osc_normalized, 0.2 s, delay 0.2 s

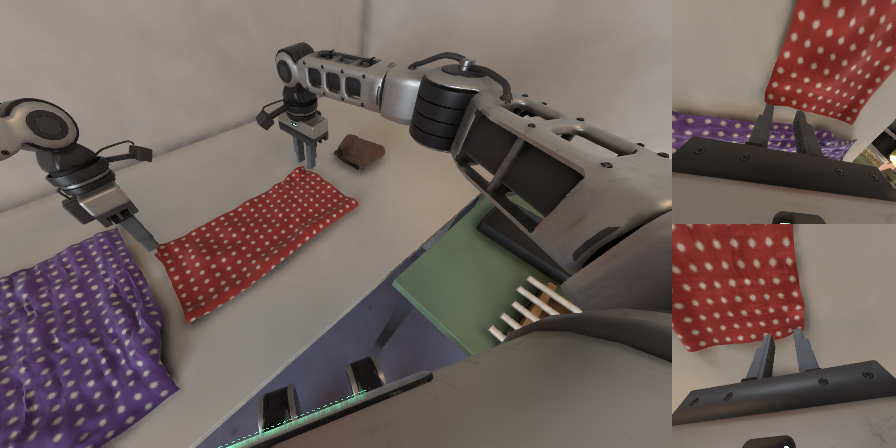R 604 -95 855, 4 2 -100, 84 54 4, 27. L 453 244 855, -23 -10 -97, -82 -52 24, 29. Base. Head -17 52. Camera 112 -22 1213, 59 -18 -78, -30 -96 0

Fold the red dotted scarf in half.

[-0.120, 0.076, 0.061, 0.001, 0.005, -0.230, 0.38, -0.002, 0.002, 0.026, 0.004, -0.061, -0.215, 0.42, 0.000, 0.000, 0.000, 0.000, 0.000]
